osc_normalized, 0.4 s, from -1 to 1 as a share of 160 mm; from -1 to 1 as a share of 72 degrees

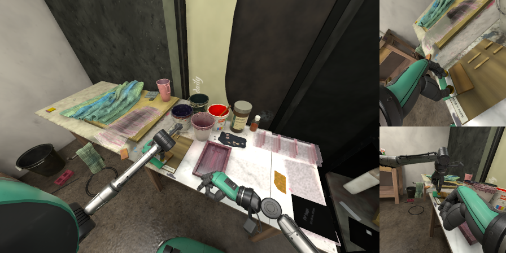R 328 60 93, -13 70 -70, 61 61 50, 0, tips 21 44 81, 18 48 124, 6 44 75, -10 40 66, -22 38 60. L 440 299 60, 2 -1 -100, -30 -95 0, 33, tips 15 -23 124, 23 -70 125, 6 -72 125, -10 -40 66, -22 -39 60. Base. Camera 138 25 596, 69 23 -69, 29 -96 -4

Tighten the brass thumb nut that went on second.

[0.000, 0.000, 0.000, 0.000, 0.000, 0.000, 1.00, 0.000, 0.000, 0.000, 0.000, 0.000, 0.000, 0.000, 0.000, 0.000, 0.000, 0.000, 0.000, 0.000, 0.000, 0.000, -0.008, -0.031, 0.058, 0.000, 0.000, 0.000, 0.28, 0.000, 0.000, 0.000, 0.000, 0.000, 0.000, 0.000, 0.000, 0.000, 0.000, 0.000, 0.000, 0.000, 0.000, 0.000, 0.000, 0.000, 0.000]
